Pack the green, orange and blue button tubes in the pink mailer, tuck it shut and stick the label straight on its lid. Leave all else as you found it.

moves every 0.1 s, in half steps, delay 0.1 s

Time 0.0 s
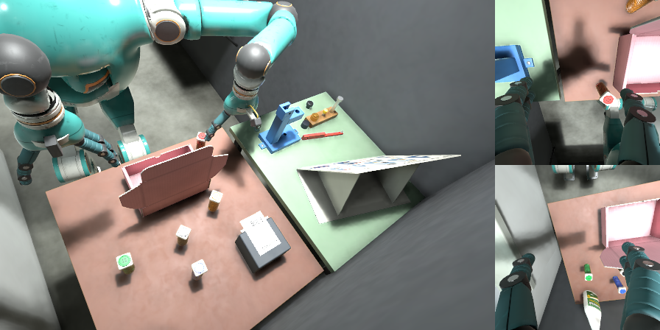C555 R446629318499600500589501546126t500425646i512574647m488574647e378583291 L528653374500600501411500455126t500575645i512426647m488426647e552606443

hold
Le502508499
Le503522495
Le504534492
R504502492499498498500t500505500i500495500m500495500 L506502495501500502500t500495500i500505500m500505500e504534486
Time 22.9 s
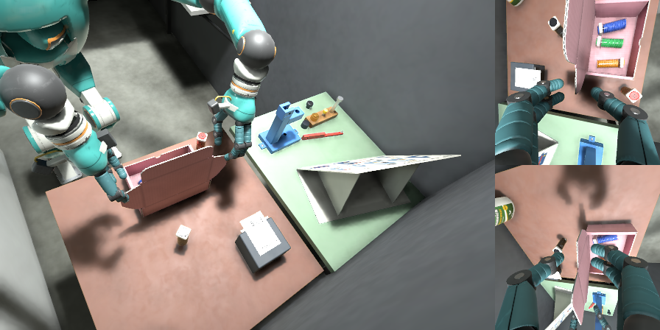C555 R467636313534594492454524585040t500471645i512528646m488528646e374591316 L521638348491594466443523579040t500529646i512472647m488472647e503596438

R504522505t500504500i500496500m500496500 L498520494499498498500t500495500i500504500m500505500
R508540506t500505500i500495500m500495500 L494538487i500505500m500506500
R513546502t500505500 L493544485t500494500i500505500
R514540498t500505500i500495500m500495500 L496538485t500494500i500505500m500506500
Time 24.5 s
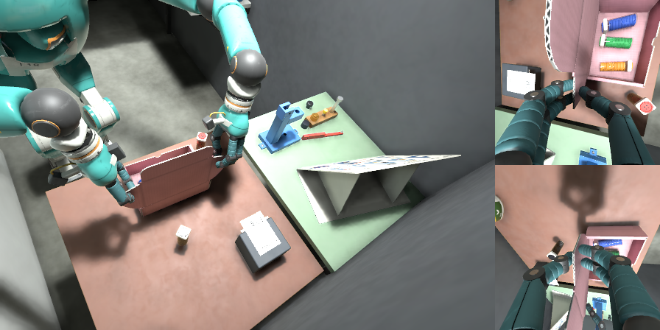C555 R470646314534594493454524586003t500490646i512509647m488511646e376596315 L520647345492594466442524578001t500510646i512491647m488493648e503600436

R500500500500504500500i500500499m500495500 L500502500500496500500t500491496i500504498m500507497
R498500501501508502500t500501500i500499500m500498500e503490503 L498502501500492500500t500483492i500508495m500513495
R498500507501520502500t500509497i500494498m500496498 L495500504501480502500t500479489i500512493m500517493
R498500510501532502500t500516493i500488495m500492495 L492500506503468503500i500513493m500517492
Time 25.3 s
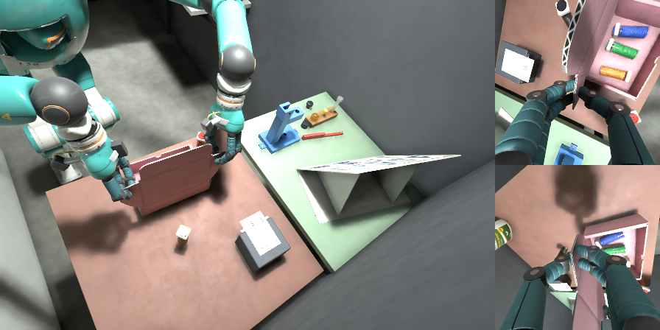C555 R469646316531594485480522596000t500491645i512504646m488507646e377594316 L519648347501594466422522559000t500508645i512494645m488493647e504598440

R497500515502538496500 L488502508497462505500i500510495m500519491
R499500517500538494500e508490506 L485502507494462505500
R501502517502538493500e509486508 L485502507494462505500
R501502517501538492500e512490508 L485504507494462505500
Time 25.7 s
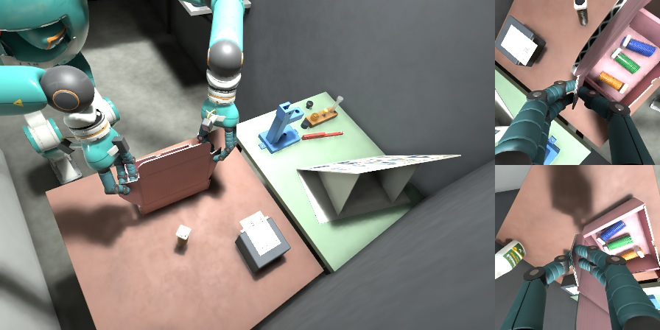C555 R468646319529593478508520598000t500491645i512503646m488507646e379592317 L517648349508593464408521534000t500508645i512494645m488493647e505597444

R501502517501538492500 L487504506492462506500
R503504519501538489500 L485504504491462508500e502492512
R503504519502536487500 L485506504488464508500
R503504519502536487500 L484506506488464508500
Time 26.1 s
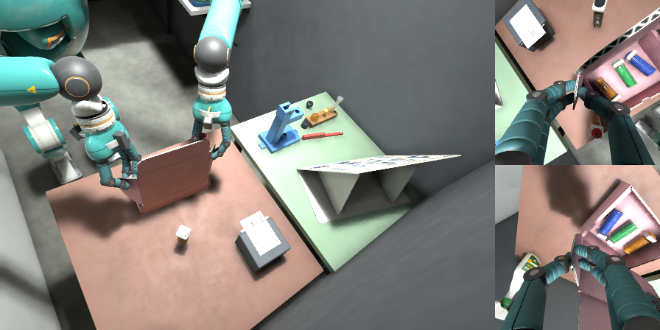C555 R467646322528591471537518591000t500491645i512503646m488507646e381591319 L514648351515591463402519506000t500507645i512494646m488493647e506596447

R504506517501536486500 L485508504488464508500
R504506517500536484500 L485508504486464509500
R503506516500536484500 L485508504486466509500
R503506516500534484500 L487508503484466509500
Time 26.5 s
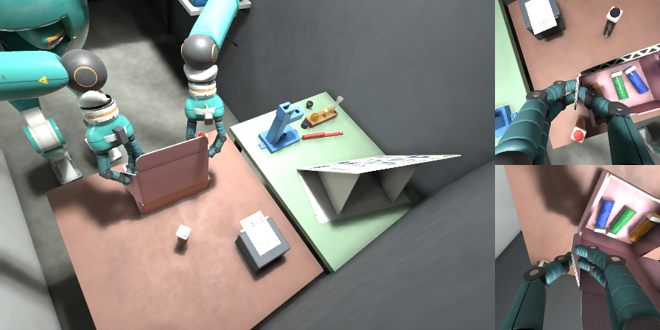C555 R468647325528589464561513578000t500491645i512503646m488507646e383591320 L511649352521589459403513478000t500507645i512494646m488493647e507596450

R504508515500534482500 L486510502484466509500
R506508516500534482500 L486510502484466509500
R507508515502534480500e516502510 L488510502482466510500
R506508513500532479500 L490510501481468508500
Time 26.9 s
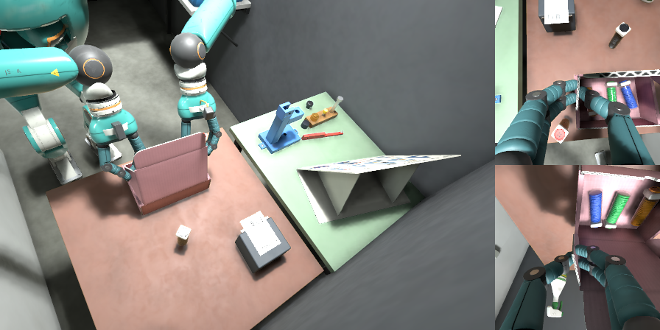C555 R468648328529585456580504560000t500491645i512503646m488507646e385593321 L509650353527585455411504454000t500508645i512494646m488494646e507597452

R506508513498532479500 L488510502481468508500e501504504
R506508513498532479500 L488510502481468508500
R503510513496528480500 L488514502478470505500
R500514516490524479500 L490516506476476499500
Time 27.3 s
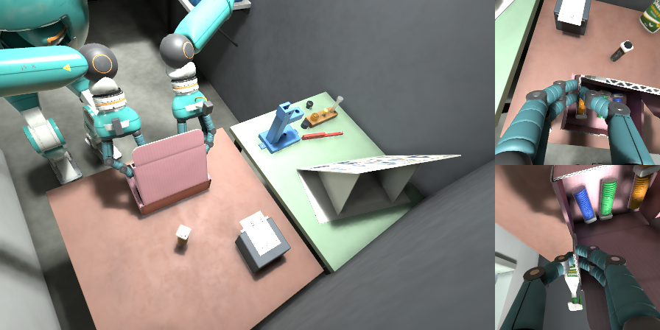C555 R469649330530580448592491539000t500491645i512504646m488507646e389593323 L506651353534580451425491434000t500508645i512494646m488494646e508598453

R496520519480514480500 L489522512474486491500
R492526522472504479500m500485492 L489530517470496483500
R488530520468500480500 L490532519468500480500
R490528519468500480500 L490530516469500482500
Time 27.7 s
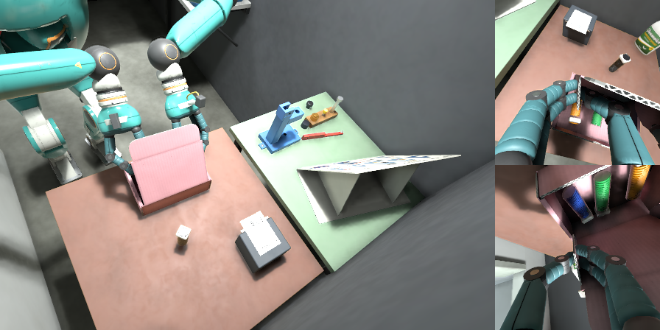C555 R468653334535567435593481531000t500491645i512504646m488507646e393597326 L504654355544567440432482429000t500508645i512494646m488494646e509604457

R496518511481500487500 L494520508480500488500
R498506504493500495500 L497510503
R500500500
hold
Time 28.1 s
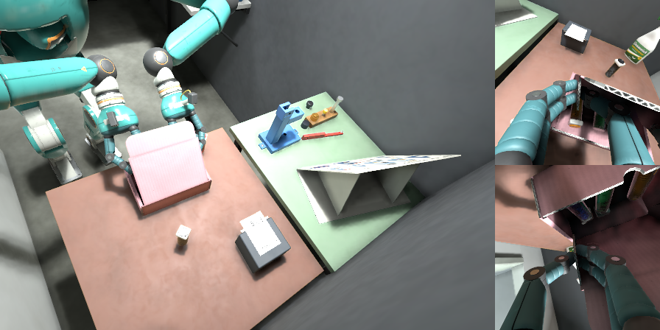C555 R467656336541553426591477534000t500491645i512504646m488507646e396601328 L503658358549553431430477432000t500508645i512494645m488494646e509610461

Rt500514494i500491496m500489495
R499500498t500505498i500497499m500496499
R497500497t500499500i500501500m500501500
R496500495t500498500i500502500m500502500
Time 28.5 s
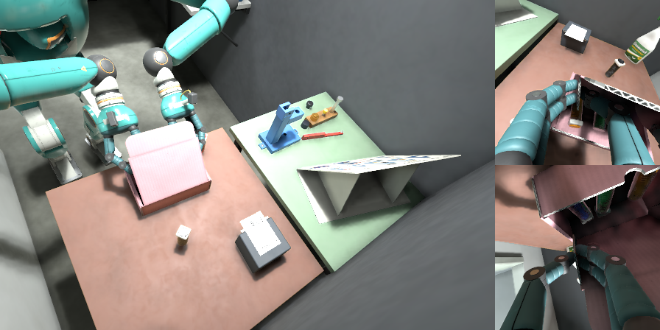C555 R467656336541553426591477534000t500490645i512504647m488507647e396601328 L502658358549553431430477432000t500508645i512494645m488494646e509610461

R495500497t500497499i500503499m500503499
R490496503t500497499i500505500m500504499
R486490514t500492499i500512500m500509499 Li500510496m500518491
R480476530t500491500e505484506
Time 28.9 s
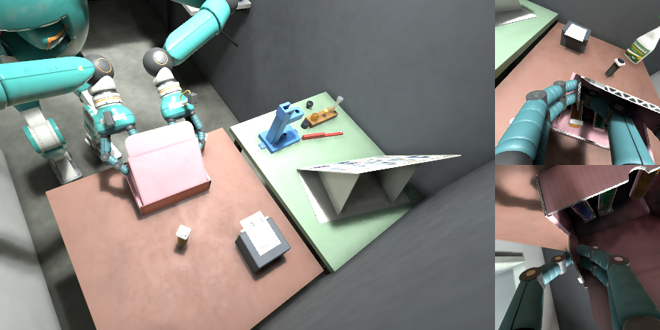C555 R465656336541553426591477534007t500486645i512508646m488511646e395600327 L502658358549553431430477432000t500508645i512494645m488494646e509610461

R474468540t500495500m500506500e508476509
R475470539501500504500t500499501m500502501e509464514
R481474537505500512500e511448522
R489472533510500521500t500501500e509442523
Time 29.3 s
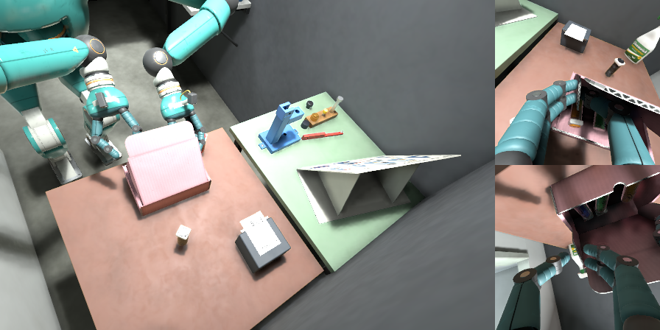C555 R460650344540555426592479534021t500480645i512517646m488518646e397595329 L502658358549553431430478432000t500508645i512494646m488494646e509611461

R496468532513498528500t500501500e506440526
R503466531517498533500e507456523
R510458528517498533500e507468520
R517460523518498534500e512478524
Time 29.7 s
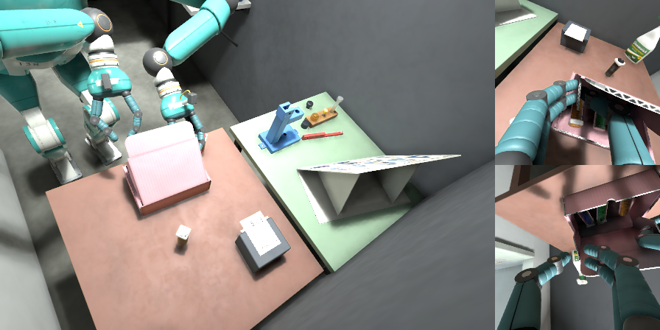C555 R459643351528569433594495533020t500481646i512517646m488518647e398584335 L502658358549553431430478432000t500508645i512494646m488494646e509610461

R523460518516498534500e516480528
R530462511516498534500
R537464503517498533500
R541468496517498533500
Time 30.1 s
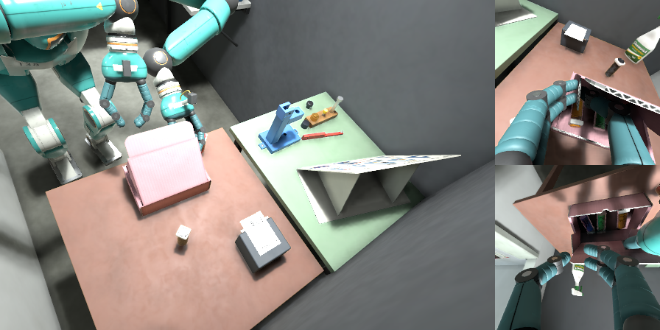C555 R464634355509582443593514535020t500481646i512517646m488518647e402580341 L502658358549553431430478432000t500508645i512494646m488494646e509610461

R542476488515498530500
R531494484508500519500
R517512483504500507500
R511522483
